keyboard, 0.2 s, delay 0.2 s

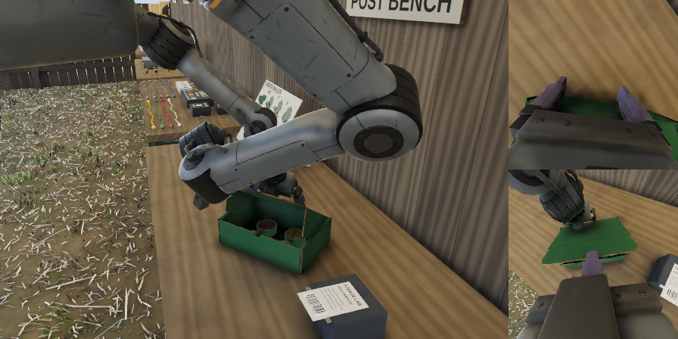R -9 382 786, 41 67 62, 84 0 -55, 0. L 80 545 1001, 26 88 40, 84 0 -54, 94. Base. Camera 611, -1 40 92, 100 2 0

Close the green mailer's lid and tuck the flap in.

R> d1 f9 w4
